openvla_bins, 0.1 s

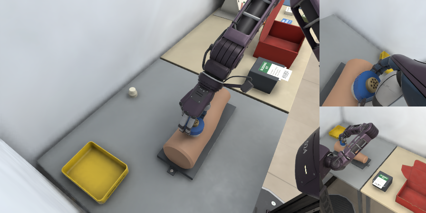R 96 48 554, 0 64 77, -72 53 -44, 52, tips 13 7 104, 20 71 105, 5 71 105, -8 34 48, -18 34 43. Camera 1368, 0 -65 -76

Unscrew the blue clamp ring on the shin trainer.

128 127 128 128 111 108 117 128 126 129 128 129 128 128 129 129 128 129 127 128 128 128
